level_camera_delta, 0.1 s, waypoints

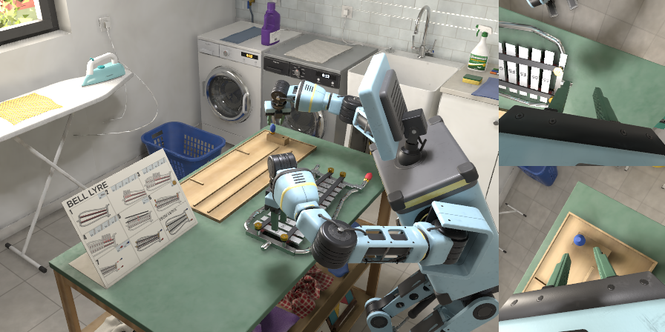R 118 1024 2099, -7 90 43, 99 2 12, 44. L 95 978 1289, -1 100 0, -53 0 -85, 44. Base. Camera 1145, 0 51 86, 100 0 0

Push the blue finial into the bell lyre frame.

R496512514508497497500 L500500500500499500500 B500500500
